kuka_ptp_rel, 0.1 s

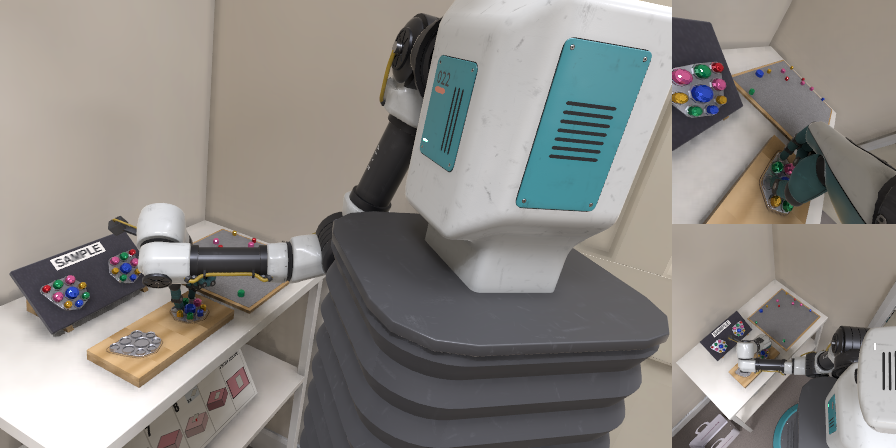R joints 6 10 82 -24 -105 115, 335 -400 41, 0 0 -100, -50 -87 0, 16, tips 15 25 124, 15 68 126, 7 44 72, -10 41 65, -21 39 58. Torso joints 454. Base. Camera 316 467 591, -27 -88 -38, -96 23 15

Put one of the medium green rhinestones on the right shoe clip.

PTP_REL {A1 -0.20, A2 0.12, A3 1.56, A4 -0.03, A5 -1.25, A6 -0.55}
GRIP(10.7)
SET_thumb({thumb_x 0.0, thumb_y 1.0, thumb_z -0.9})
SET_index({index_x 1.0, index_y -3.1, index_z -1.0})
